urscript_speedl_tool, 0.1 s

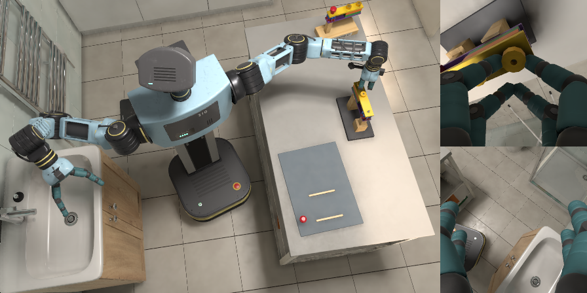R -494 1047 258, 44 73 -52, -69 -10 -72, 112, tips 19 -66 131, 19 66 131, -19 66 131, -19 -66 131. L 519 1411 811, 7 100 -3, 32 0 95, 18, tips 19 17 130, 19 -18 131, -19 -5 131, -19 6 131. Base. Camera 2379, -7 93 36, 100 7 0

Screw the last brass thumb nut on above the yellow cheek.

speedl(in_tool([0.000, 0.000, 0.000, 0.00, 0.00, 0.00]), a=5) # right
rq_move(0) # right
set_thumb([0.000, 0.000, 0.000]) # right
set_index([0.000, 0.000, 0.000]) # right
set_middle([0.000, 0.000, 0.000]) # right
set_ring([0.000, 0.000, 0.000]) # right
speedl(in_tool([-0.001, 0.000, -0.010, -0.03, 0.00, -0.36]), a=5) # left
rq_move(244) # left
set_thumb([0.010, 0.040, 0.010]) # left
set_index([0.000, -0.060, 0.020]) # left
set_middle([0.000, -0.080, 0.030]) # left
set_ring([0.000, 0.060, 0.030]) # left
set_base([0.000, 0.000, 0.00])
